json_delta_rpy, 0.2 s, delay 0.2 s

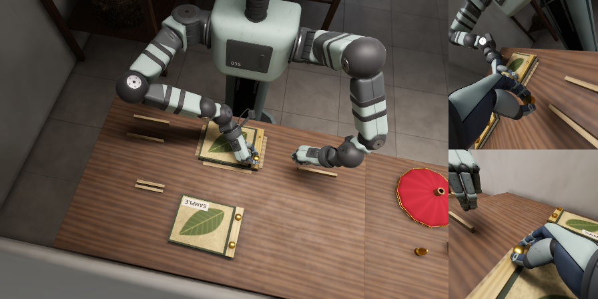R 380 94 44, -12 65 -75, 98 18 0, 8, tips 13 25 104, 13 54 106, 5 38 53, -9 36 48. L 379 245 93, 0 0 -100, 25 97 0, 14, tips 13 -26 104, 19 -53 105, 5 -52 105, -8 -36 47. Base. Camera 802 45 1020, -40 -6 -91, -21 98 2

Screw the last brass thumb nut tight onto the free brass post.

{"right": {"grip": 0.21, "thumb": {"thumb_x": 0.0, "thumb_y": -5.5, "thumb_z": 0.0}, "index": {"index_x": 0.0, "index_y": 5.6, "index_z": 0.0}, "middle": {"middle_x": 0.1, "middle_y": -0.3, "middle_z": 1.3}, "ring": {"ring_x": 0.2, "ring_y": -1.0, "ring_z": 1.0}}, "left": {"grip": 0.00}}
